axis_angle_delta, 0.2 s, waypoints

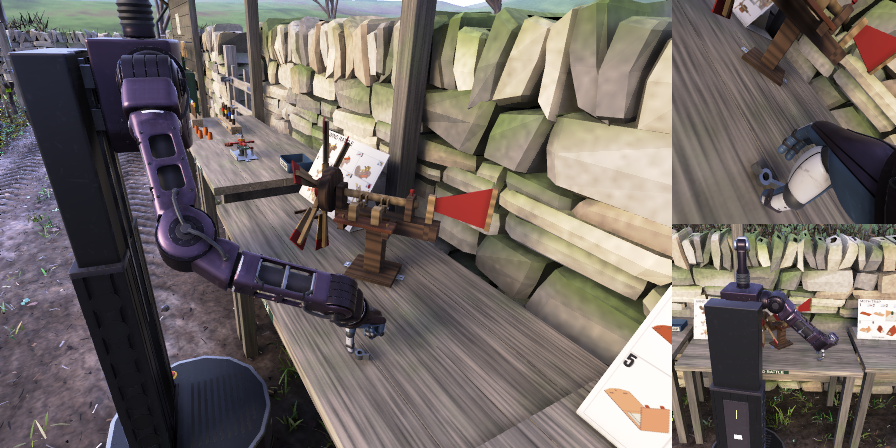R 408 -416 47, 0 0 -100, 87 50 0, 46, tips 13 10 105, 20 69 106, 5 68 105, -8 34 55, -18 33 50. Base. Camera 145 -961 617, 31 84 -44, 94 -33 3

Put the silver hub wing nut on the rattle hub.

position: 0.1 -0.1 -2.6; rotation: -0.98 -0.21 -0.04 0.1; gripper: 3.7; thumb: 0.0 0.3 0.0; index: 0.0 -0.6 0.0; middle: 0.0 -0.5 0.0; little: 0.0 0.0 0.0
base: 0.0 0.0 0.0
